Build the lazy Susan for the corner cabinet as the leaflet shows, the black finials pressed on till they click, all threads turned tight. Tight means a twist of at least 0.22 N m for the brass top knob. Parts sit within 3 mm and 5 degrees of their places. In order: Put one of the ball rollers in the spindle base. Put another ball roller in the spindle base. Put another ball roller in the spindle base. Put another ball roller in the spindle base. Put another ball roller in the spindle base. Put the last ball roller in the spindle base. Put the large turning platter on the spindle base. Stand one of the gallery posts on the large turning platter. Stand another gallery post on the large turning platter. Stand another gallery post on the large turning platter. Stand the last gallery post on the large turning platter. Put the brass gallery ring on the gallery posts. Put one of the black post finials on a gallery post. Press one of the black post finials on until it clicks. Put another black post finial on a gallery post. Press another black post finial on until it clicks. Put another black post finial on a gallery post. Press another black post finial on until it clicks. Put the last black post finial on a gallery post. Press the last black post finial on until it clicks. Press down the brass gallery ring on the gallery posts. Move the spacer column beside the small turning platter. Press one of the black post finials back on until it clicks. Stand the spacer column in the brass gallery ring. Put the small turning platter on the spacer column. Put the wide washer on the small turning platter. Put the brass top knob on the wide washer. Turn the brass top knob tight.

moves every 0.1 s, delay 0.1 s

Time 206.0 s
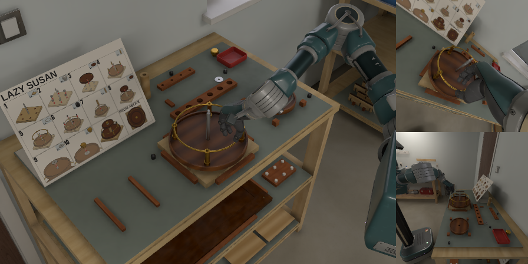C545 R521730473500600500438500578020t515529625i524564626m506565625r490540566l479539560e594666514

B497487534
B499494515
hold
hold
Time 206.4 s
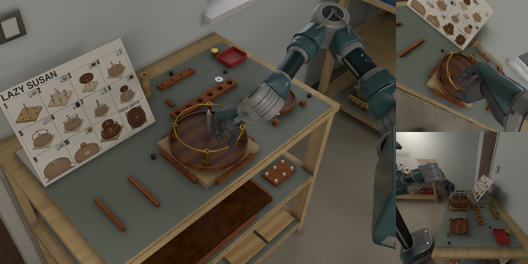C545 R517730470500600499432501573020t515529625i524564626m506565625r490540566l479539560e585666515

hold
hold
hold
hold
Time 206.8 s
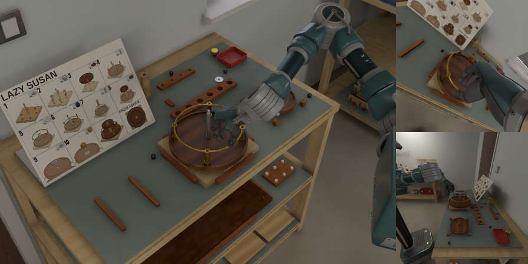C545 R517730469500600500432500573020t515529625i524564626m506565625r490540566l479539560e585666515

hold
Ri500501500
Rt500495501i499507502m500495497
Rt500482502i497521503m499484484
Rt500468500i494533500m499480467
Rt500465497i495533496m500486461
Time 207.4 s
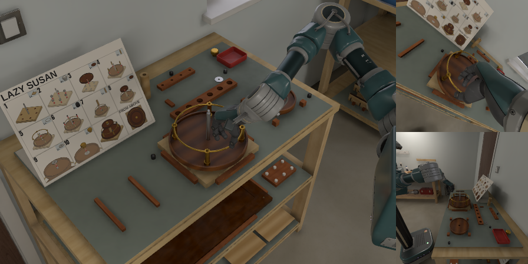C545 R517730469500600500432500573031t514519626i522578629m505553615r490540566l479539560e585666515

Rt501474496i494521495m501497469
Rm501500483
Rm501499492
Rm500498496
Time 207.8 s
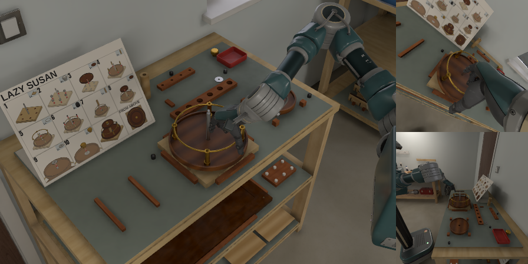C545 R517730469500600500432500573071t515488623i515605624m506545577r490540566l479539560e585666515

hold
Rm500500499
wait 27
R498488498t500505501i500496501
R493480497t500512502i500488502
